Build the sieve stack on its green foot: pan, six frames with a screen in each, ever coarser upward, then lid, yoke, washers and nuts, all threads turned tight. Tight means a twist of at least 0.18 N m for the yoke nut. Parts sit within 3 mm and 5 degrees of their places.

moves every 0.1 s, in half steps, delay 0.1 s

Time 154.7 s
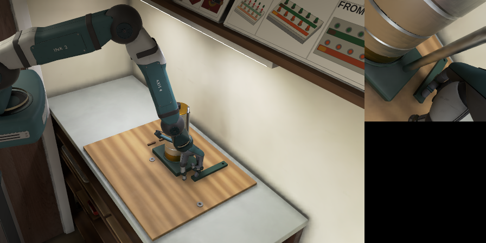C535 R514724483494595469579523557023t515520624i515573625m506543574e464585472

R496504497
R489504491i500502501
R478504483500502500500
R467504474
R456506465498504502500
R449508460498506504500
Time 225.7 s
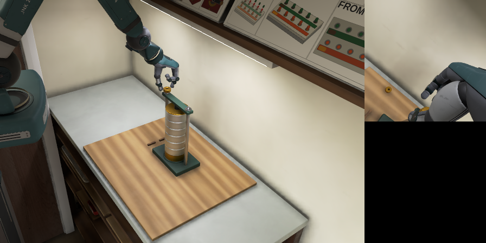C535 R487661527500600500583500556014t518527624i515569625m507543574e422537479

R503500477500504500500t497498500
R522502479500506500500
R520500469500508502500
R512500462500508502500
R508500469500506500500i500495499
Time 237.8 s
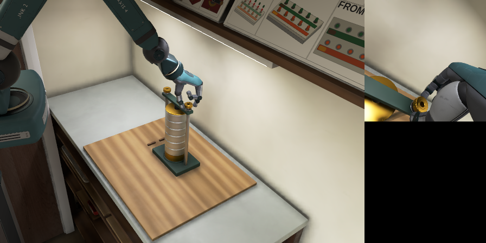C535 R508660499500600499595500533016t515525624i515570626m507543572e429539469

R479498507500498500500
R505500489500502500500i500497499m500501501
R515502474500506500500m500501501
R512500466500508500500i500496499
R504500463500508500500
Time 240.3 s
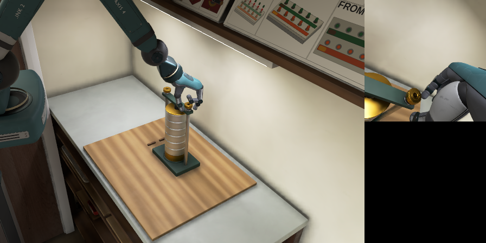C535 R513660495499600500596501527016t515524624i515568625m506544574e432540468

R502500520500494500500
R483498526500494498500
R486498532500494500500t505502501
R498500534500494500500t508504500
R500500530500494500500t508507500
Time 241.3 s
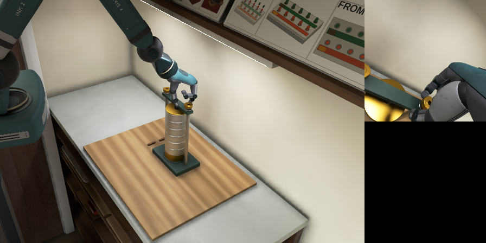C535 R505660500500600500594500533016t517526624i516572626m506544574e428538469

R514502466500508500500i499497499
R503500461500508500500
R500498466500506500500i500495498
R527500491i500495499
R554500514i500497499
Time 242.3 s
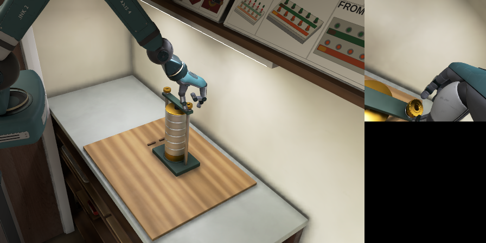C535 R511660500500600500595501531022t510519625i515569626m506544574e432540470

R504500530t508507500
R496500498t506510499
R484500468500504500500t503510498
R486498467500506500500t500507499
R496498484t497505499
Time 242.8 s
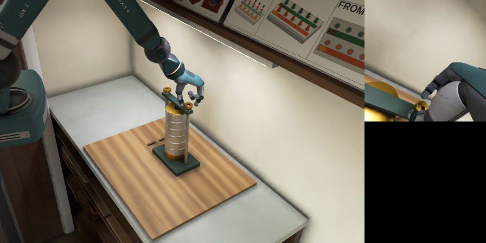C535 R509660499500600500595500531015t520526624i515569626m506544574e430539469

Rt496503500
Rt496502499
R496500502t496501499
R479502511500496500500
R466504520500492498500t498500500
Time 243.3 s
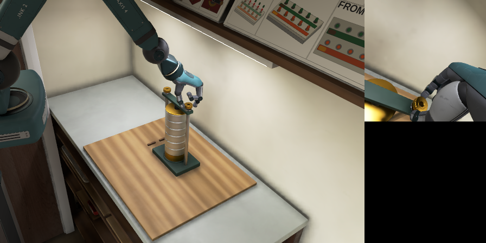C535 R508660499500600500595500532014t515527623i515570626m506544574e429539469

R479502511500496498500t499498501
R501500492500502500500t500497501i500498499
R513500476500506502500
R512500466500508502500i500497498
R504500465500508500500i500495499
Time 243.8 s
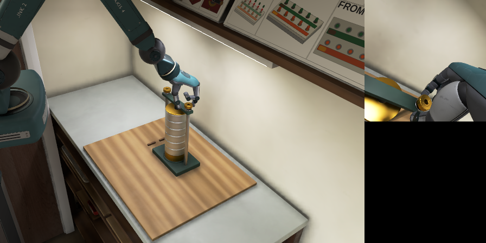C535 R507660498500600500595500531018t515525624i515573626m506544574e429538468

R500500470500506500500
R527500489i500494499
R552500512i500495499
R537502522500498500500i499500500
R503500522500496500500i500502501
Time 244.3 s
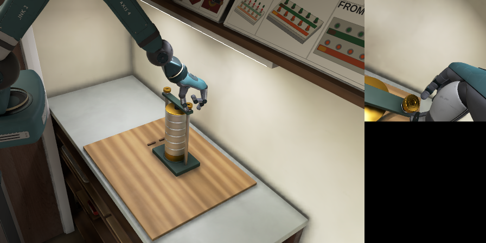C535 R514661496499600500596501529018t512522624i515567625m506544574e433541468

R485498524500494498500t503502500
R485500530500494498500t506503500
R496500535500494500500t509505500
R500500532500496500500t509508500
R475498511t507510499
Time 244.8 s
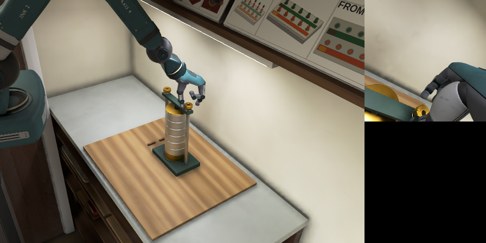C535 R511661503500600500594500534021t517521625i516570625m506544574e432541471

R448500486t503508499
R463498476t499501500
R499498478500504500500t497498500
R517502476500506500500t496497500
R516502466500508500500
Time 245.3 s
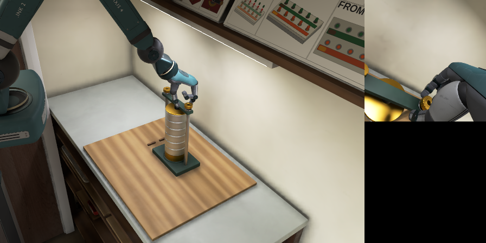C535 R507661500501600500595499532017t516525624i516571626m506544574e429538469

R503500461500508502500i499497499
R500500468500506502500i499496499
R527500491500504500500i499495499
R552500514500500500500
R537502522500498500500i500500501
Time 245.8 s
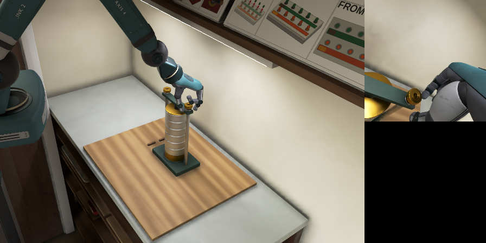C535 R513661495500600500596500528016t515524624i515568625m506544574e432540468

R503500522500496500500i501501500
R485498526500494498500
R486500532500492498500t505504500
R496500535500494500500t508505500
R500500530500496500500t509508500
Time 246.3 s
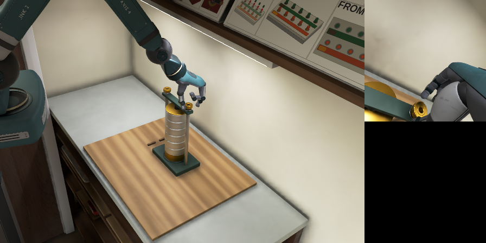C535 R511661502500600500594500533024t513517625i516569625m506544574e432541470

R475500511t506511499
R448500488t502509499
R463498478t499502499
R499498476500504500500t497498500
R517502474500506500500t497496500i499500500
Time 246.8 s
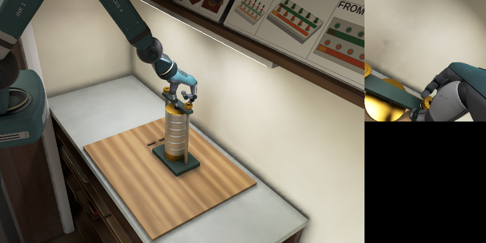C535 R505660500501600500594500533015t517527624i516571625m506544574e429538470

R514502466500508500500
R501500462500508502500i498497500
R500498470500506502500
R529500492500504500500i500495500
R554500514500500500500
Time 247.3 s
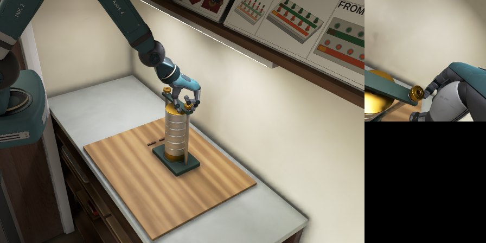C535 R509660494500600500596500528017t515524624i514570626m506544574e430539467

R537502520500498500500i501499500
R500500520500496500500i501500500
R485498526500494498500t502503500i500501500
R488500534500492498500t505503501
R498500534500494500500t507505501
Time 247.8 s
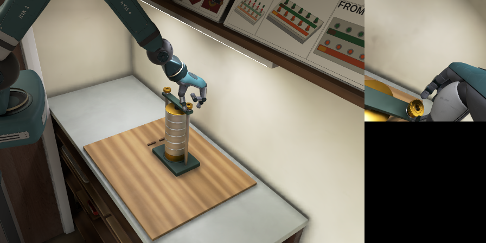C535 R512661499500600500595500531022t510519624i515569626m506544574e432541469

R500500530500496500500t508509500
R475500509t506512499
R448500488t502510498
R463498478t499502499
R497498478500504500500t497497500
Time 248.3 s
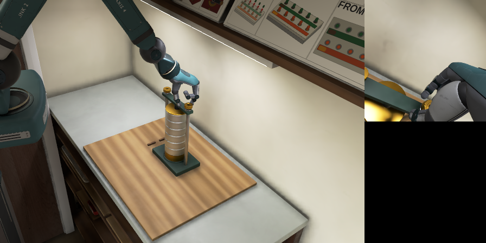C535 R505661501501600500594500534013t518528624i515570626m506544574e429538470

R517502474500506500500
R516502466500508500500i499498499
R503500461500508502500i499497499
R496500470500506502500i500496499
R506500503500500500500i501495499
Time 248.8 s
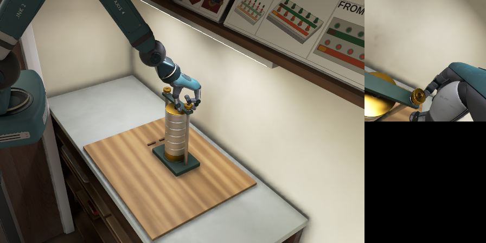C535 R507661494500600500596500528017t515525624i515571625m506544574e429538467

R518500534500494500500
R514500531500494500500
Ri500498500
Ri500501501
R500500500
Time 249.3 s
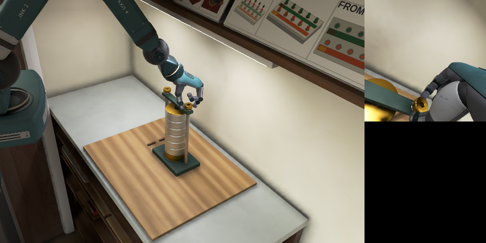C535 R509661499500600500595500531016t515524624i516568625m506544574e431539469

R498500504
R479500513500496500500
R464498516500494500500
R479498507
R505500489500502500500
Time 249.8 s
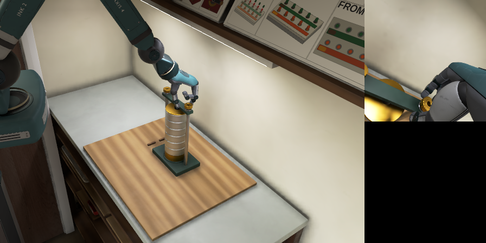C535 R505660501500600500594500534018t515524624i516571626m506544574e428538470

R517500476500506500500i499498499
R514500466500508502500
R502500464500508502500
R500500468500506500500i500495499
R527500489i500495499
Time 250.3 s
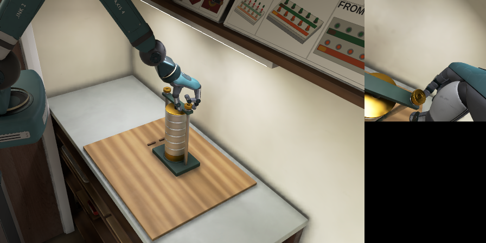C535 R507661494500600500596500528017t515524624i515570625m506544574e429538467

R554500514
R537502522500498500500i500500501
R503502522500496500500i500501501
R485498524500494498500
R486498532500494500500t506503500
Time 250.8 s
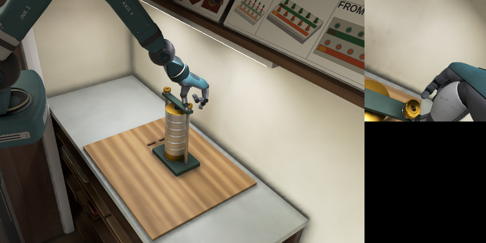C535 R512661498500600500595500531020t509521624i515569626m506544574e432541469

R496500537500494500500t508505500
R500500532t509508500
R475500509502498498500t506511499
R448500486t503509499
R463498476500502500500t499502499
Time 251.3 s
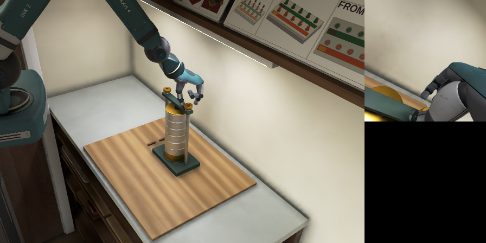C535 R507661502501600500594499534015t518527624i515569626m506544574e429539470

R497498476500504502500t497498500
R517502476498506502500
R516502466500508500500i499497499
R503500461500508500500
R500498468500506500500i500496499
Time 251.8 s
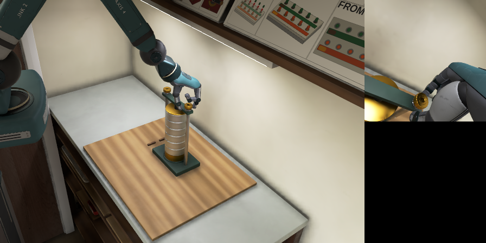C535 R508661495500600500596500529017t516525624i515572626m506544574e429538468

R527500491i500496499
R554502514
R537502522500498500500i500501500
R501500522500496500500
R485496526500494500500
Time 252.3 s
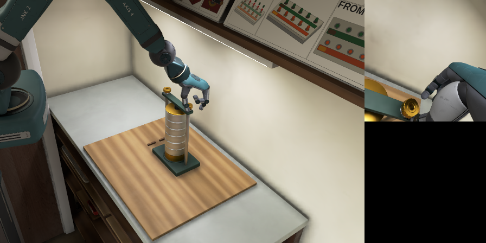C535 R514661497500600500596500529019t511522624i515569625m506544574e433541469

R488498532500492500500t505503500
R498500536500494498500t507505500
R500500532502494500500t508508499
R475500509t506511499
R448500486t503510498
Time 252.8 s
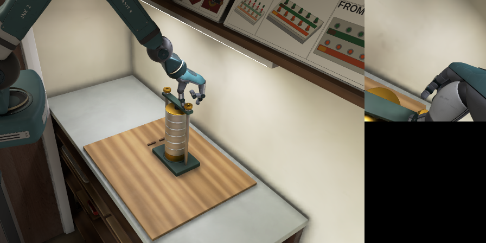C535 R510661504500600500594500534017t517524624i515570625m506544574e431540471

R463498476500502500500t500502500
R499498476500504500500t498498500
R517502476500506500500t497497501i500499500
R514502466500508500500i499497500
R501500462500508500500
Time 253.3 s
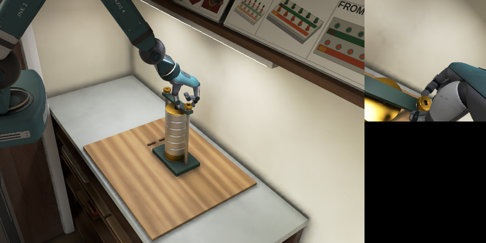C535 R508661497500600500595500530018t516525624i515573626m506544574e429538468

R500500470500506500500t499499500i499495500
R529500492i500495499
R554500514
R535502520500498502500i501500500
R501500522500496500500i500501500
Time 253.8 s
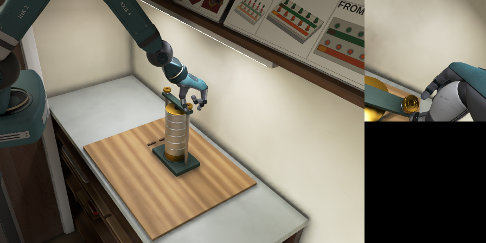C535 R514661496499600500596501528018t513522625i515568625m506544574e433541468

R485498526500494498500t502502500
R486498532500492498500t506503500i500501500
R498500534500494500500t508505500
R500500532500496500500t509508499
R475500511t506510499
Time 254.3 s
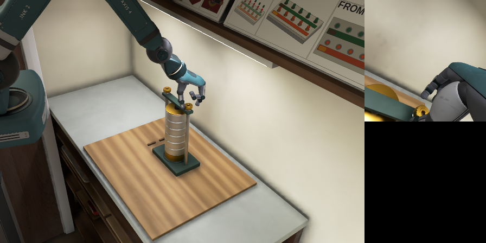C535 R511661503500600500594500534021t516520625i515569625m506544574e432541471

R450500488t503509499
R463498476t499501500
R497498476500504500500t497498500
R515502474500506502500
R516502466500508502500
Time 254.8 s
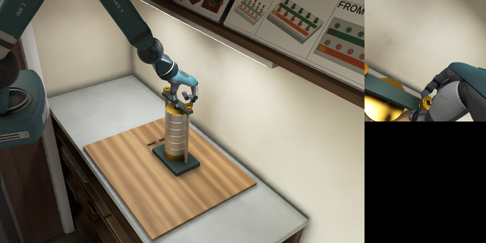C535 R507661499500600500595500532017t516525624i516572626m506544574e429538469

R503500461500508500500i499496499
R496500470500506500500i499495499
R506500503500500500500i499495499
R518500534500494500500
R516500530i500497500
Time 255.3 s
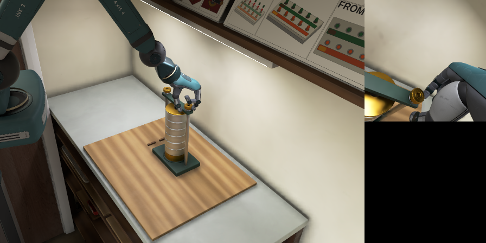C535 R509661497500600500595500530016t516525624i514569625m506544574e430539469

R505500511
Ri500501500
hold
R496500502500498500500
R479500513500496500500
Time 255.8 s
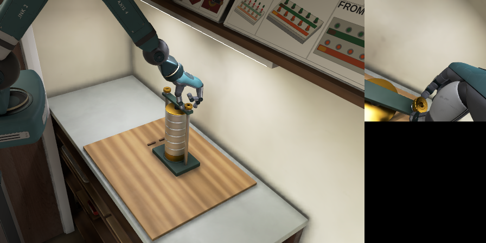C535 R509661499500600500595500531017t516524624i515569625m506544574e431540469

R464500518500494500500
R479500507
R503500488500502500500
R515500476500506500500i501497500
R514502466500508500500i500497500
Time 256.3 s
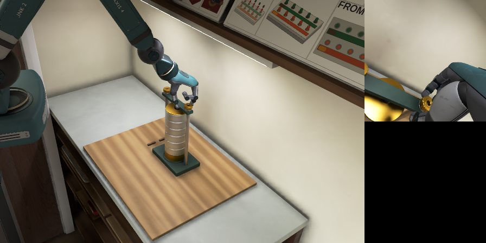C535 R507661499501600500595499532019t516524624i515572626m506544574e429539469

R503500461500508500500i500496500
R496500470i500494499
R506500501500500500500
R518500532500494500500i500495499
R516500530
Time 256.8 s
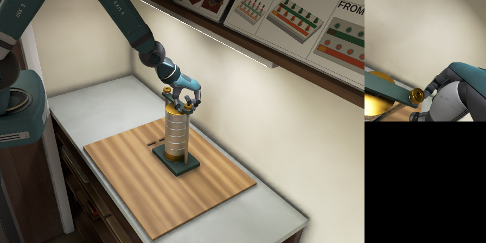C535 R509661497501600500595499530017t516524624i515569625m506544574e430539469

Ri500498500
R498498500500500500500i500501500
Ri500502500
R500498502
R502484502
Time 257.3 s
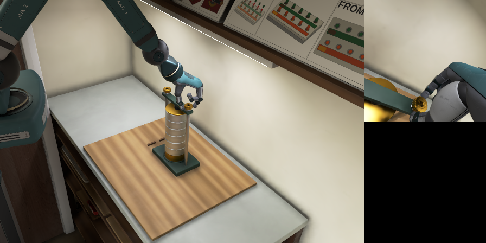C535 R509661499500600500595500531017t515524624i515568625m506544574e431539469

R500470500
R500476498
hold
hold
hold
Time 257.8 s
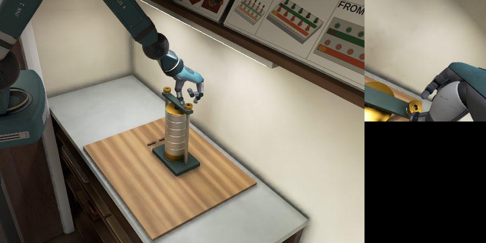C535 R510657499500600500595500531017t515524624i515569625m506544574e428538468

Ri500501500
Rt500496501i500506502m500500504
Rt499485502i502518502m499501519
Rt500474501i505528501m498528544
Rt500471499i504527498m498554545
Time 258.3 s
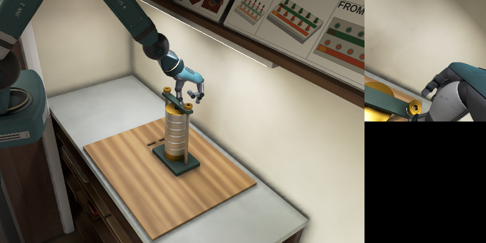C535 R510657499500600500595500531040t515511626i517587628m505546597e428538468

Rt500477497i506519497m500553529
Rt500487497m502536508
Rm502518500
hold
Ri501501500
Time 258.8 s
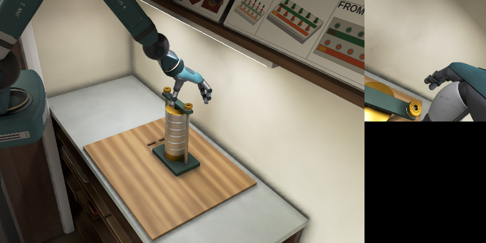C535 R510657499500600500595500531096t515488623i523605625m506605626e428538468

hold
hold
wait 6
R498500500494490497500t500510502i500492501m500494500
R496500502487480493500t500517502i500486501m500488500
R496502502485478494500t500516501i500486501
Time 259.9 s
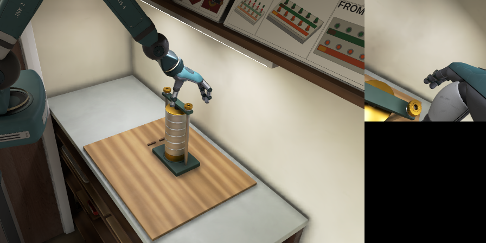C535 R509657499503600495593499538088t515496625i524597626m506601626e428538468

R498502502485478494500t500511500i500489500m500489500
R498502502485476492500t500510500i500489500m500489500
R496500502485476492500t500513500i500490500m500488500
R496500502485478494500t500513500i500489500m500488500
R496502502485478494500t500510500i500488500m500488500
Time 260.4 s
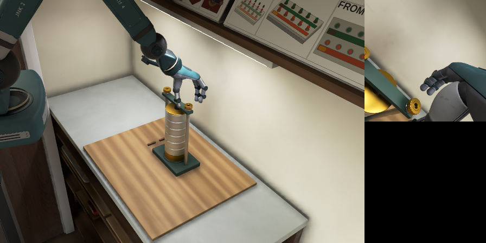C535 R509657499512598483582500557050t515516625i524580626m506583626e427537469

R498502502485478492500t500503500i500495500m500488500
R498502502485478492500t500502500i500495500m500494500
R496502502485478492500t500500499m500499500
R496504502487478491500t501509498i500493499m500497499
R498508500491486495500t500502500i500499500m500498500
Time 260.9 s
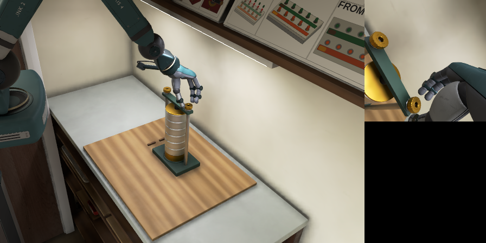C535 R509657499524593474569503572034t515522624i524570626m506573625e427538470

R498516500t500508499i499496499m500495499
R500518500t499498501i500502500m501500500
R500514500
hold
Rt500498500m500501500
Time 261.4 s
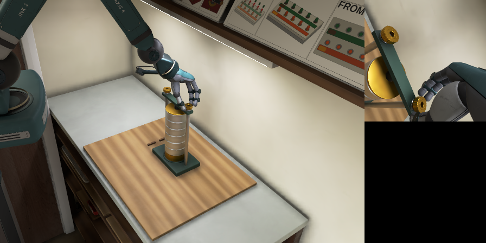C535 R509661499525593473567504574032t515524624i524570625m507571625e429539471

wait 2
Rt500505500i500496500m500495500
hold
Rt500505500i500495500m500495500
Rt500504500i500495500m500495500
Rt500504500m500495500
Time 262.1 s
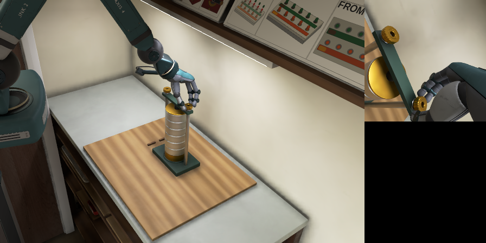C535 R509661499525593473567504574023t515528624i524566625m507565625e429539471

Rt501500500i500499500m499500500
Rt501511497i499495498m499496498
Rt502523492i498490496m499491495
Rt503531488i498485495m500486494
R500500500t504529488
R502498500507512505500i498485495
R506498497518532518500m499486494
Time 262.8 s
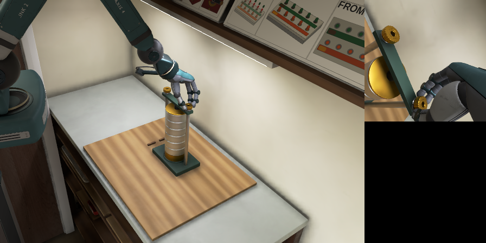C535 R509661499524593473568504573018t515530624i525564625m507564625e429539471

R506498497527546523500
R506498497529552521500
R505498495530552519500
R505498495530552515500
R503500496531552510500
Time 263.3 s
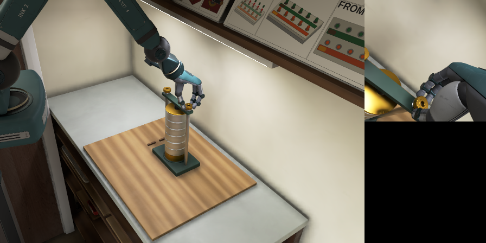C535 R509661499498600493592504539017t515530624i525563625m506563624e431540469

R501500494533550508500
R501500494535550504500
R499500494536550502500
R499500494528540501500
R500500498514520500500
